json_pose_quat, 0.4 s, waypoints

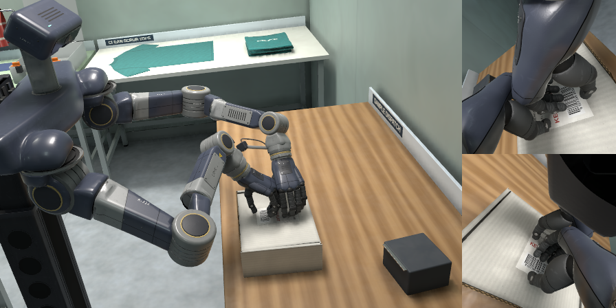R 517 5 104, -6 1 -100, 100 -5 -6, 26, tips 15 26 124, 21 67 125, 4 67 125, -13 68 121, -27 70 109. L 577 1 100, 0 -1 -100, -13 99 -1, 31, tips 15 -24 124, 21 -71 126, 4 -70 125, -12 -70 122, -27 -71 109. Base. Camera 449 -1079 860, 0 88 -47, 99 -5 -10
{"right": {"position": [0.517, 0.005, 0.104], "rotation": [0.025, -0.723, -0.690, 0.019], "gripper": 0.026, "thumb": [0.015, 0.026, 0.124], "index": [0.021, 0.067, 0.125], "middle": [0.004, 0.067, 0.125], "ring": [-0.013, 0.068, 0.121], "little": [-0.027, 0.070, 0.109]}, "left": {"position": [0.577, 0.001, 0.100], "rotation": [0.000, -0.065, 0.998, -0.006], "gripper": 0.031, "thumb": [0.015, -0.024, 0.124], "index": [0.021, -0.071, 0.126], "middle": [0.004, -0.070, 0.125], "ring": [-0.012, -0.070, 0.122], "little": [-0.027, -0.071, 0.109]}, "base": [0.000, 0.000, 0.000]}

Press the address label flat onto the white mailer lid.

{"right": {"position": [0.497, 0.006, 0.097], "rotation": [0.025, -0.724, -0.689, 0.022], "ring": [-0.013, 0.068, 0.122], "little": [-0.028, 0.070, 0.109]}, "left": {"position": [0.576, 0.002, 0.096], "rotation": [0.001, -0.063, 0.998, 0.000], "gripper": 0.029, "thumb": [0.015, -0.025, 0.125], "index": [0.021, -0.068, 0.126], "middle": [0.004, -0.069, 0.126]}}
